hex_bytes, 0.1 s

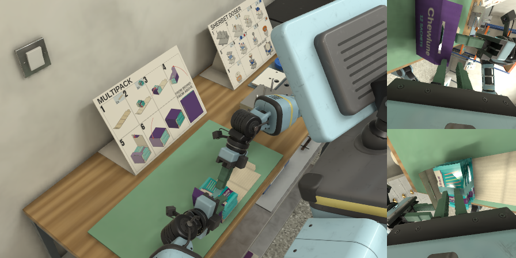R 83 932 755, -34 82 -46, 49 57 65, 13. L 77 910 667, 55 41 72, 25 -91 33, 22. Base. Camera 1017, 0 68 73, 100 0 0

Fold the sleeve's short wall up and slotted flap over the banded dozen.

800800800800800800DFA80081D866800800800CC4800800800
